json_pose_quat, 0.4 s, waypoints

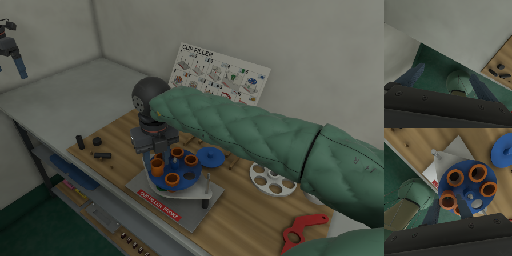R 580 -225 154, 0 0 -100, 72 -69 0, 39. L 714 405 238, 0 0 -100, 0 -100 0, 110. Base. Camera 167 -450 647, 75 24 -62, 33 -94 4
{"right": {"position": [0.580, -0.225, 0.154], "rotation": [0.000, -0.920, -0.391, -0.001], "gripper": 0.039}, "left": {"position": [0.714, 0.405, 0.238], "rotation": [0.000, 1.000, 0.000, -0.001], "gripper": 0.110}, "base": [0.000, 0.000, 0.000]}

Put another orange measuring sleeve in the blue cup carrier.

{"right": {"position": [0.580, -0.226, 0.130], "rotation": [0.000, -0.920, -0.391, -0.002], "gripper": 0.033}}
